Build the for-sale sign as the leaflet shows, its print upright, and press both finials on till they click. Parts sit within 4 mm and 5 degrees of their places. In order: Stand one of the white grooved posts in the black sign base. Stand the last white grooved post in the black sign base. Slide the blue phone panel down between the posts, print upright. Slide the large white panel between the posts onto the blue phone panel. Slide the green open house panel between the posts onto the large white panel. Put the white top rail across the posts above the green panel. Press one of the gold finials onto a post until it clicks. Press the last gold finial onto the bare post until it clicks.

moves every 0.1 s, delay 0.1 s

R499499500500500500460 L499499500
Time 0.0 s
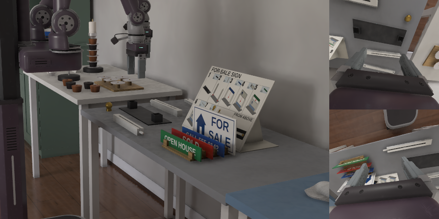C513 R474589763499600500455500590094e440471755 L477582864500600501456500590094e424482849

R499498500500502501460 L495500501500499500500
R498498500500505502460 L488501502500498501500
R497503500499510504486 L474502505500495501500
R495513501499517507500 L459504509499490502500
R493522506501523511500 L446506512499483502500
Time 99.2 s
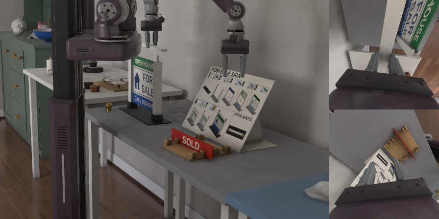C513 R565580711500600500400500502051e510481720 L483574900501600500409501459029e469460860

L435480482500498502500
L439491480500498502500
L448501481
Re500501500 L464510487499499501500e487500504
L479515493
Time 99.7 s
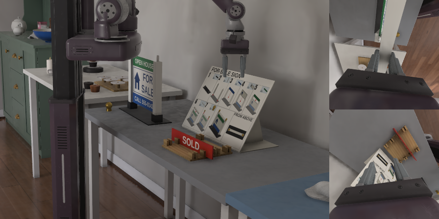C513 R565580710500600500400500502051e510481720 L453566891501600500410501456029e455454849

L491513497
L496507499
L498502499
hold
hold
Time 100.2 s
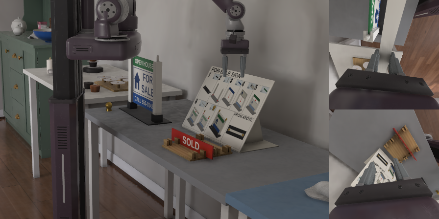C513 R565580711500600500400500502051e509481720 L448572889500600499410500456029e453455852

hold
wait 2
L500499500
L500500500
hold
hold
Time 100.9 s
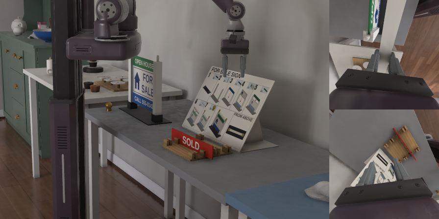C513 R565580711500600500400500502051e509481720 L448572889500600500410500456029e453455853

L499499500
hold
B499496500
B497485500
B493469500
B490455499
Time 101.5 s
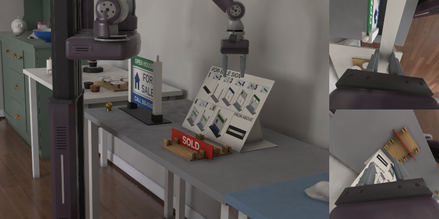C513 R564579708500600499400500502051e509481718 L447573887500600499410499456029e452456850

B488447499
B488447499
B489453499
B492464500
B496481500
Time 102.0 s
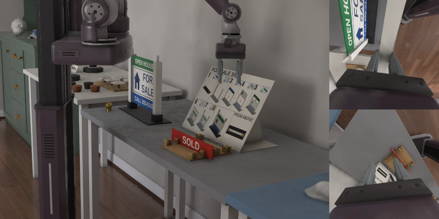C513 R556580678500600501400500502051e502481689 L440571857500600500410500456029e445456822

hold
hold
hold
hold
hold
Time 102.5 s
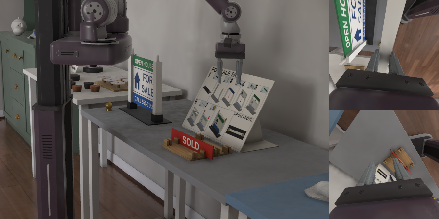C513 R557579679500600499400500502051e501481688 L440572858500600499410499456029e445456821

hold
hold
hold
L501500501
L506498500
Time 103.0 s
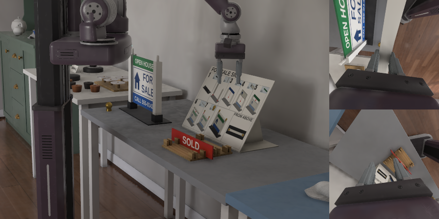C513 R557580678500600500400500502051e501481688 L440572857500600500410500456029e445456821

L513496498
L526492498
L538488498
L550484498
L557482497
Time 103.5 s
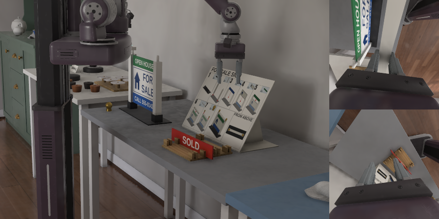C513 R557579678500600500400500502051e501481688 L453568857499600500410499456029e450454818

Re500501500 L557485497e521494497
L553492497
L538504498
L521515498499500499500
L508517499
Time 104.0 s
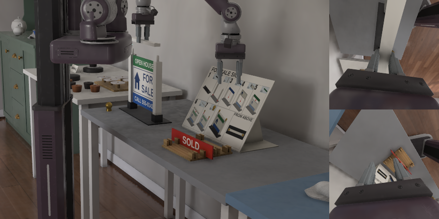C513 R557580678500600500400500502051e501482688 L479566856499600500410499456029e460452817

L501514500
L499509500
L499505499
L499501499
L499500499
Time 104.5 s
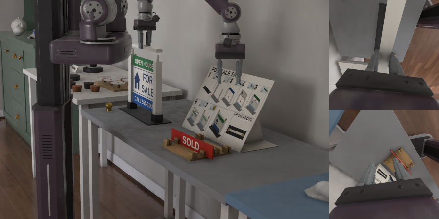C513 R557580678500600500400500502051e501482688 L480572857499600499410499456029e463456822

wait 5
L498499499
hold
hold
hold
L499502499
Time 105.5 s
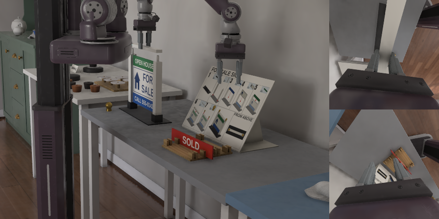C513 R557580678500600500400500502051e501482688 L480572856499600499410499456029e463456822

L500505499501500499500
L500509499
L499511499
L499513499501501500500
L499514500
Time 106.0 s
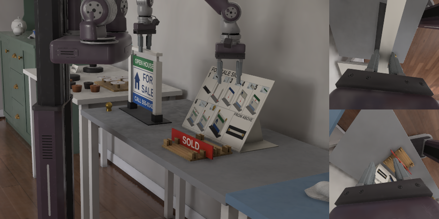C513 R557580678500600500400500502051e501482688 L480576856500600500410500456029e464458824

L499514500
L498512499
L498506499
hold
hold
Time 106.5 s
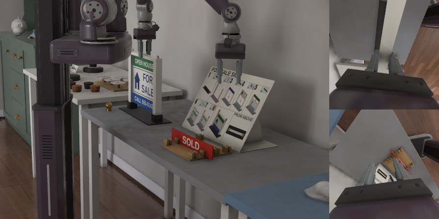C513 R557580678500600500400500502051e501482688 L480582856500600500410500457029e466461828

hold
L499501500500500500523
hold
hold
hold
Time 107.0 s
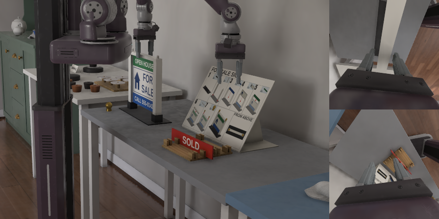C513 R557580678500600500400500502051e501482688 L480582856500600500410500456052e466462829

L499499499
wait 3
L499493500500500500508
L499485500
L499475503501500499500
L496470508
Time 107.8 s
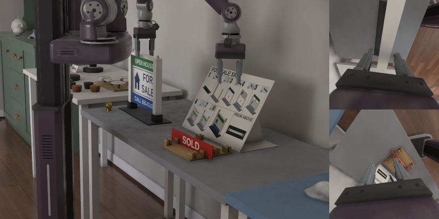C513 R557580678500600500400500502051e501482688 L480579856500600500410500457060e466460827

L484476518501499500500
L471486527
L455498526
L445510517499501501500
L444526508499502501500
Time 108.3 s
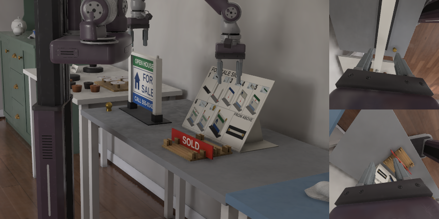C513 R557580678500600500400500502051e501482688 L469570865501600502410502456060e458456825

L450538503
L460546505500501502500
L468551509500501502500
L474556513
L477558514
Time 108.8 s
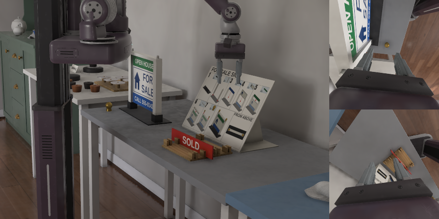C513 R557580678500600500400500502051e501482688 L446590869500600500409500458060e447469841

L480561514501499501500
L483562513501498500500
L487558510
L491551506500499501500
L496540502
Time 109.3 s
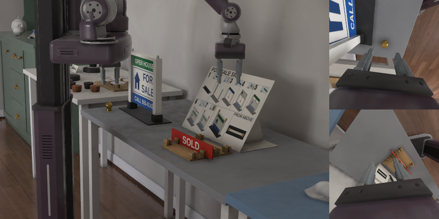C513 R557579678500600500400500502051e501482688 L437621876500600499410500457060e439496858

L498530500
L499517499
L500508499
L500502499
hold
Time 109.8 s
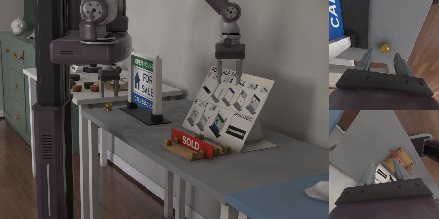C513 R557579678500600500400500502051e501482688 L435635877499600499410499456060e438509861

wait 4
L500499499
hold
hold
L499507499
L499515498
L499523498
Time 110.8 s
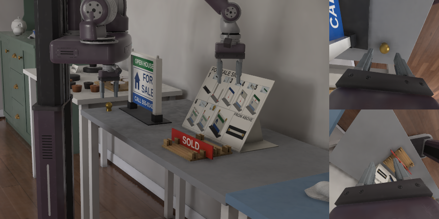C513 R557579678500600500400500502051e501482688 L436636877499600499410499456060e439510861

L499528498501500500500
L499526498
L499519499
L500509499
L500502499
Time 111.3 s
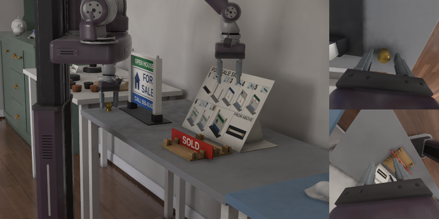C513 R557579678500600500400500502051e501482688 L435649877499600499410499456060e438523862

hold
hold
L499499499500500499460
L499499499500500499460
L500499499500500500460
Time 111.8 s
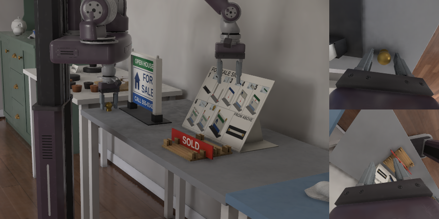C513 R557579678500600500400500502051e501482688 L435649877500600500410500456042e438523862

L500499499500500500466
hold
hold
hold
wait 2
L499493499
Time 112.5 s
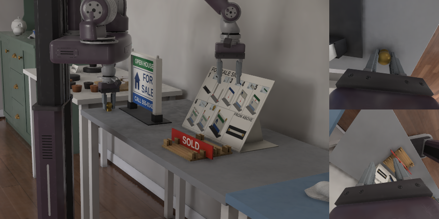C513 R557579678500600500400500502051e501482688 L435649877500600499410500456033e438523863

L500485500
L500474500
L500465499
L501452499
L502443499
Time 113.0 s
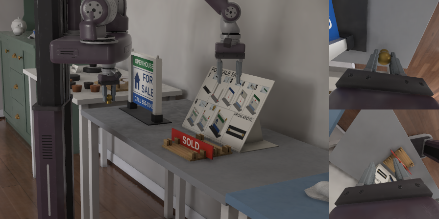C513 R557579678500600500400500502051e501482688 L436637877500600500410500456033e438514862

L502435499
L502431499
L502430501
L503430504
L513433509
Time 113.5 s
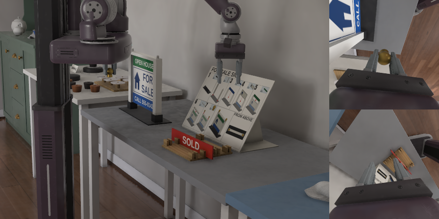C513 R557580678500600500400500502051e501482688 L437603877500600500410500456033e440484852

L525437513498500500500
L536442515
L542446515
L543453514
L539462512
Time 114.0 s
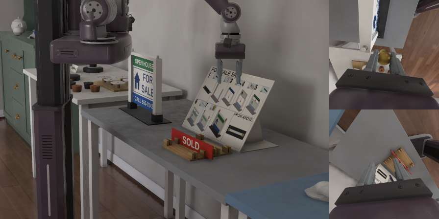C513 R557580678500600500400500502051e501482688 L452573885499600499410498456033e450464840

L530479510
L519495506
L509507503
L503510501
L499508500
